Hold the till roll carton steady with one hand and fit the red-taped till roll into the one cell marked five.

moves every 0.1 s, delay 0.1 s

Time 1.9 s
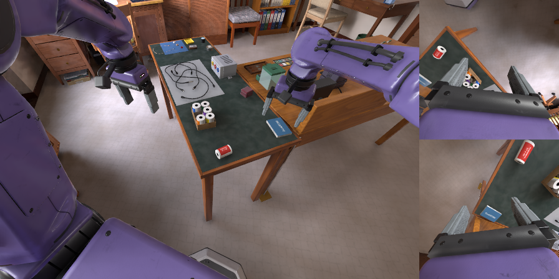C551 R556599353497600506414495551094e565528268 L447590357503600502410502543087e455503279

R491515508519538513500 L536523491507512490497e505499492
R490515509519539516500 L537524490508512489500e509500493
R490515509519539519500 L538525491508512489497e510501495
R490515509518539521500 L538526491508512490500e507501497
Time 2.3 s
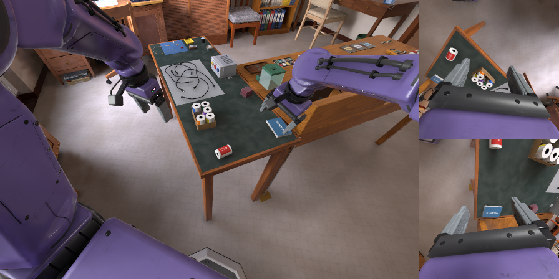C551 R553603356491595528442472577094e563521263 L458597354514599508417508555081e456503277

R490515508517539523500 L538526491508512490497e502500499
R490514508516538525500 L537526491509512490500e496500502
R490514508516536528500 L537526491509512490497e488499506
R490514508515535530500 L537527491510512490500e480499510
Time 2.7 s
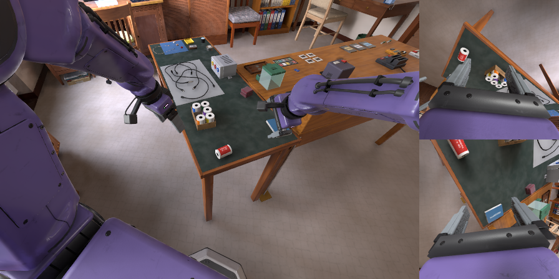C551 R550608359485585550487448584094e562518259 L470605351526595514426511566075e458503276

R491515508513533532500 L537527491510512491497
R490515507512532534500 L537527491511511491500
R490515507511531535500 L536527492511511491497
R490515507510529537500 L536528493511511491500
